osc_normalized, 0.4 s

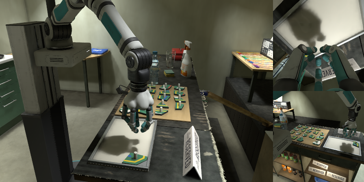R 546 -439 93, 0 0 -100, 100 1 0, 24, tips 0 -20 147, 19 -7 147, 11 16 146, -12 16 146, -19 -6 147. Base. Camera 614 -1094 505, -11 92 -38, 99 12 0

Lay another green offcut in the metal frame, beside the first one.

[0.007, 0.607, -0.007, 0.000, 0.000, 0.000, 0.69, 0.000, 0.000, 0.000, 0.000, 0.000, 0.000, 0.000, 0.000, 0.000, 0.000, 0.000, 0.000, 0.000, 0.000, 0.000, 0.000, 0.000, 0.000]
